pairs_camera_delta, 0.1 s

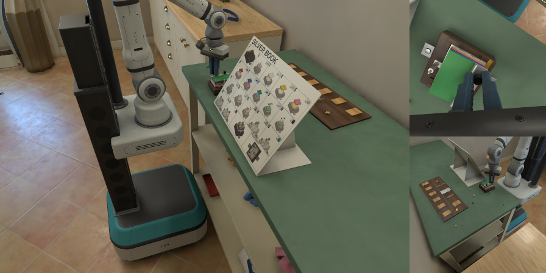R 41 -279 1234, 1 76 64, -80 -38 47, 11. Base. Camera 1506, -1 -77 -64

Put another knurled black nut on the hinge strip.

position x=+0 y=-1 z=-1 rotation rx=+0.1 ry=+13.0 rz=+10.9 grip=+15
